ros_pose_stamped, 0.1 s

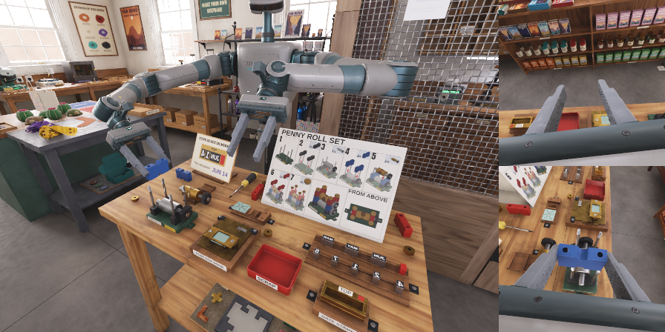R 752 -61 188, -1 75 -66, 100 1 0, 80. L 756 294 318, 82 7 -57, 8 -100 0, 58. Base. Camera 1173 557 538, -76 -46 -46, -51 86 -1
right_pose: {position: {x: 0.7524, y: -0.0612, z: 0.1878}, orientation: {x: -0.641, y: -0.647, z: -0.291, w: 0.293}}
right_gripper: {position: 0.0796}
left_pose: {position: {x: 0.7564, y: 0.2936, z: 0.3178}, orientation: {x: -0.886, y: -0.037, z: -0.462, w: 0.019}}
left_gripper: {position: 0.0584}
base: {forward: 0.0000, left: 0.0000, turn_left: 0.000}

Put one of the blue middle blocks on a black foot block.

right_pose: {position: {x: 0.7656, y: -0.0520, z: 0.1817}, orientation: {x: -0.641, y: -0.646, z: -0.294, w: 0.292}}
right_gripper: {position: 0.0694}
left_pose: {position: {x: 0.7560, y: 0.2934, z: 0.3183}, orientation: {x: -0.886, y: -0.036, z: -0.462, w: 0.019}}
